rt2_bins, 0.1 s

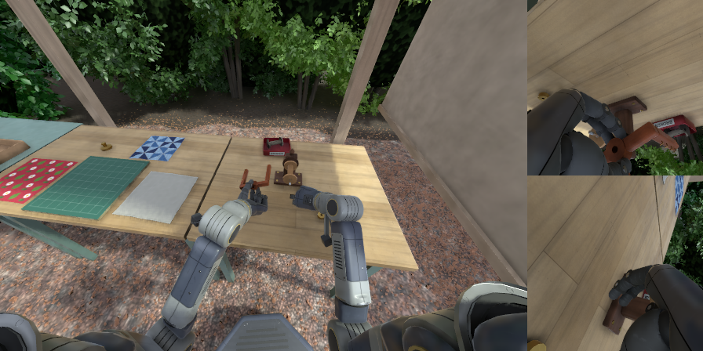R 510 -199 84, 56 -40 -72, 41 89 -17, 64, tips 15 7 124, 24 86 126, 7 87 125, -10 40 66, -21 39 60. L 500 10 193, 98 -19 0, 6 34 94, 19, tips 14 -29 124, 23 -62 125, 6 -64 125, -10 -43 56, -22 -42 51. Base. Camera 114 -5 637, 70 -4 -71, -5 -100 0

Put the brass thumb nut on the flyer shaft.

0 126 124 126 137 135 120 84 128 128 128 128 128 128 128 128 128 128 128 128 128 128 128 121 113 121 136 127 128 245 128 127 128 128 129 128 128 128 128 128 128 128 128 128 128 128 128 128
